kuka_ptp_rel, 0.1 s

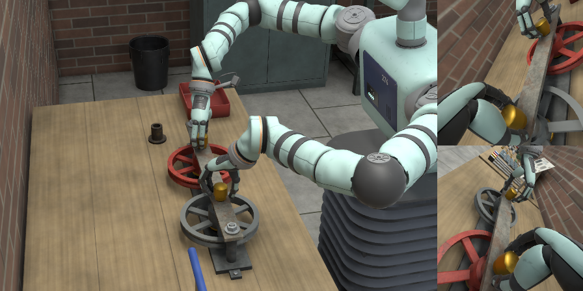R joints 83 63 -72 104 109 -56 7, 516 -109 114, 0 -1 -100, 42 91 -1, 36, tips 13 15 105, 18 63 106, 3 63 105. L joints 86 64 -77 114 81 -61 61, 515 112 114, -1 0 -100, -82 57 1, 36, tips 13 -15 104, 18 -64 106, 4 -64 106. Torso joints 217. Base. Camera 767 1246 970, -18 -83 -53, -98 21 0

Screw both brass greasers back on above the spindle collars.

R: PTP_REL {A1 -0.56, A2 -2.88, A3 2.07, A4 -5.54, A5 9.35, A6 -8.71, A7 -12.13}
R: GRIP(35.4)
L: PTP_REL {A1 2.16, A2 -2.58, A3 -1.82, A4 0.97, A5 0.21, A6 -10.27, A7 18.24}
L: GRIP(35.4)
